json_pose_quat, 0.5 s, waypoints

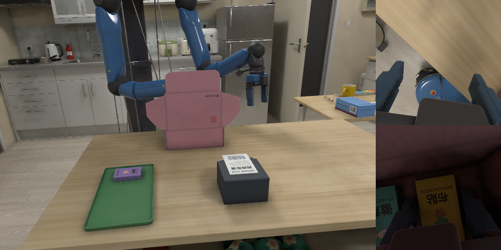R 449 -140 820, 37 -28 -88, -59 -81 1, 64. L 538 225 919, 13 -5 -99, -1 -100 5, 94. Base. Camera 1206 -751 1247, -72 60 -35, 65 76 -4
{"right": {"position": [0.449, -0.140, 0.820], "rotation": [0.077, 0.923, -0.302, 0.227], "gripper": 0.064}, "left": {"position": [0.538, 0.225, 0.919], "rotation": [0.026, 0.998, -0.005, 0.066], "gripper": 0.094}, "base": [0.000, 0.000, 0.000]}

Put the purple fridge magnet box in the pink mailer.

{"right": {"position": [0.432, -0.139, 0.899], "rotation": [0.071, 0.930, -0.286, 0.220]}, "left": {"position": [0.538, 0.224, 0.919]}, "base": [0.000, 0.000, -0.001]}
